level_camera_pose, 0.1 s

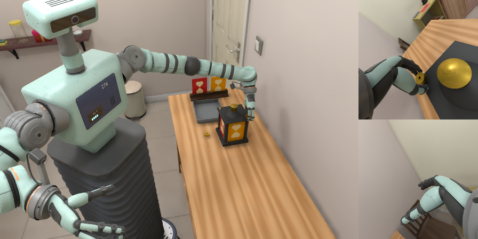R -147 427 269, 90 27 35, 36 0 -93, 81, tips 13 -10 103, 18 89 104, 3 90 105. L 295 832 1018, -1 100 0, -11 0 99, 34, tips 13 -16 104, 20 -62 105, 6 -63 105. Base. Camera 1008, -4 63 77, 100 6 0
R463607317590527535536500407081t500500500i500500500m500500500 L574708505499600500489500599034t500500500i500500500m500500500 B500500500

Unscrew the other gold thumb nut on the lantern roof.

R463607317590527535536499407081 L574708505499600501490499600034t500501500m500501500
